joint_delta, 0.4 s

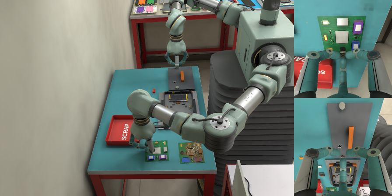R joints 108 34 -102 124 -108 96 88, 389 -121 96, 0 0 -100, -87 49 0, 17, tips 0 -16 133, 14 9 133, -14 9 132. L joints 81 54 -79 90 -133 114 122, 524 360 23, 0 0 -100, -56 83 0, 9, tips 0 16 133, 12 -9 133, -7 -4 129. Torso joints 255. Base. Camera 403 1055 825, 10 -78 -62, -99 -6 -9

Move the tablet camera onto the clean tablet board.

R500500500499500500499499t500500500i501500500m500500500 L491501502503499492506491t500494497i496508496m500500500 B500500500
